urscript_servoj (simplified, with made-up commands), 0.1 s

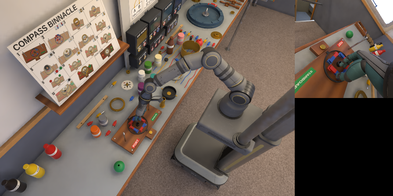R joints -3 48 38 85 1 36 -65, 462 325 67, 4 -8 -100, 1 100 -8, 23, tips 12 23 105, 20 55 106, 6 62 106. Torso joints 528. Base. Camera 165 735 1069, 28 -45 -85, -83 -55 1
servoj([-0.0580, 0.8401, 0.6615, 1.4852, 0.0140, 0.6218, -1.1260])
rq_move(182)
set_thumb([0.012, 0.023, 0.105])
set_index([0.020, 0.055, 0.106])
set_middle([0.006, 0.062, 0.106])
set_torso([0.528])
set_base([0.000, 0.000, 0.0000])

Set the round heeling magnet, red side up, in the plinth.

servoj([-0.0302, 0.7245, 0.6914, 1.4737, 0.0417, 0.7315, -1.0851])
rq_move(191)
set_middle([0.005, 0.056, 0.105])
set_base([0.000, 0.000, -0.0001])
